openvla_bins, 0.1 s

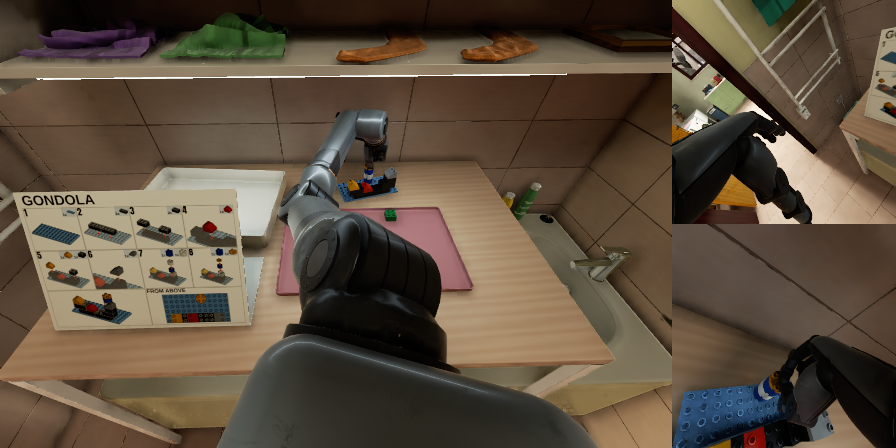R 117 -194 934, 0 71 70, 36 -66 66, 0, tips 16 41 106, 24 48 107, 6 44 68, -13 41 60. L -507 197 150, 0 71 70, 96 19 -19, 96, tips 17 13 122, 29 -106 123, 6 -107 125, -18 -107 121. Base. Head -75 45. Camera 594, 0 -71 -70

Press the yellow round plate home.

128 126 126 128 128 128 0 128 128 128 128 128 128 128 128 127 128 128 128 128 128 128 128 128 128 255 128 128 128 128 128 128 128 128 128 128 128 128 128 128 128 128 128
